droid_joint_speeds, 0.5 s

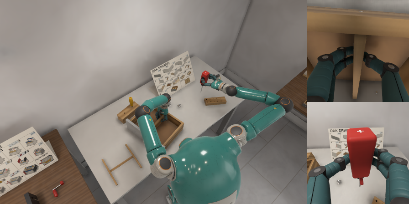R joints 93 112 -81 130 -160 22 -4, 550 -328 335, 92 26 -29, 28 -96 3, 34, tips 0 -21 142, 12 30 148, -12 30 148. L joints 116 27 -110 74 113 -74 91, 500 45 63, -11 20 -97, -88 -48 0, 8, tips 0 13 144, 12 -12 146, -12 -12 146. Torso joints 448. Base. Camera -249 390 1403, 56 -21 -80, -38 -93 -2

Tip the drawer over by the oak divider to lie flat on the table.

[0.00, 0.00, 0.00, 0.00, 0.01, 0.00, -0.01, 0.84, 0.000, 0.000, 0.000, 0.000, 0.000, 0.000, 0.000, 0.000, 0.000, 0.00, 0.00, -0.01, 0.00, 0.00, 0.01, -0.01, 0.94, 0.000, 0.083, 0.058, 0.000, -0.068, 0.039, 0.000, -0.066, 0.037, -0.001, 0.000, 0.000, 0.000]
